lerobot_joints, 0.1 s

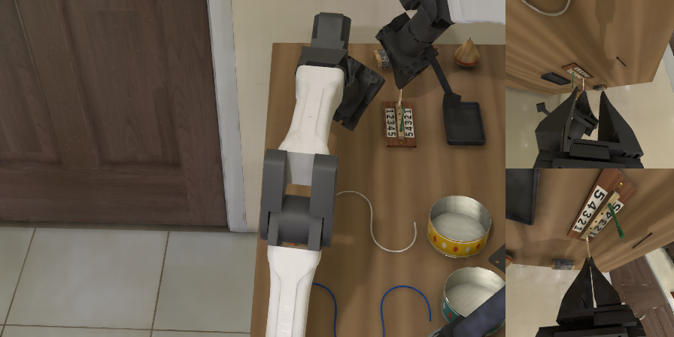R joints -11 6 111 33 86 -7, 432 -364 75, 51 -2 -86, 5 100 0, 4. L joints 52 48 44 49 75 -28, 405 -177 120, 18 -64 -75, 98 12 13, 40. Camera -313 611 1098, 54 -44 -72, -66 -75 -4
{"right_j1.pos": -10.8, "right_j2.pos": 5.9, "right_j3.pos": 111.4, "right_j4.pos": 32.5, "right_j5.pos": 85.8, "right_j6.pos": -6.7, "right_grip.pos": 5, "left_j1.pos": 51.8, "left_j2.pos": 48.1, "left_j3.pos": 43.9, "left_j4.pos": 48.6, "left_j5.pos": 75.1, "left_j6.pos": -28.4, "left_grip.pos": 53}

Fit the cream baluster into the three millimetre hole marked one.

{"right_j1.pos": -10.8, "right_j2.pos": 5.9, "right_j3.pos": 111.9, "right_j4.pos": 31.9, "right_j5.pos": 85.8, "right_j6.pos": -6.7, "right_grip.pos": 0, "left_j1.pos": 51.8, "left_j2.pos": 48.1, "left_j3.pos": 43.9, "left_j4.pos": 48.6, "left_j5.pos": 75.1, "left_j6.pos": -28.4, "left_grip.pos": 53}
